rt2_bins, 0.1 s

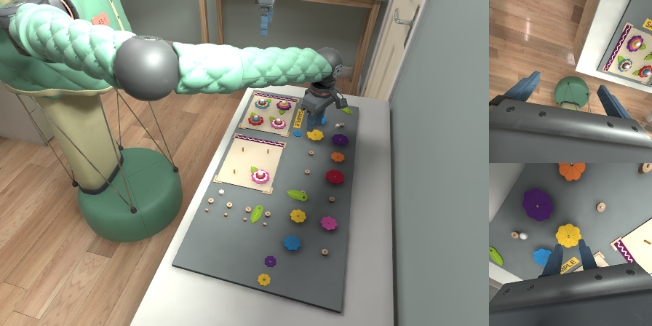R 884 -159 60, 0 0 -100, -56 -83 0, 31. L 668 178 208, 0 0 -100, 0 -100 0, 110. Camera 839 -1006 739, -14 68 -72, 98 21 0

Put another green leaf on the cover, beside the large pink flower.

0 138 145 128 128 127 126 183 128 128 128 128 128 128 0
